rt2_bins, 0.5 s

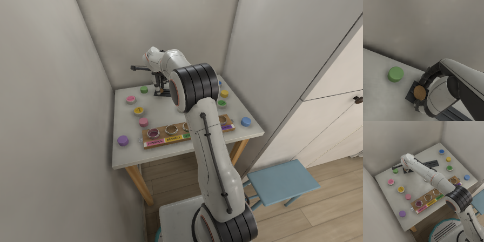R 828 68 32, -1 1 -100, 95 -30 -1, 49, tips 22 31 177, 34 101 178, 9 102 178, -14 57 94, -30 56 84. Camera 19 137 622, 64 -17 -75, -25 -97 0

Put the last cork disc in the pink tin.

0 128 128 124 128 128 128 207 128 134 127 128 125 127 128 125 127 128 128 125 128 128 125
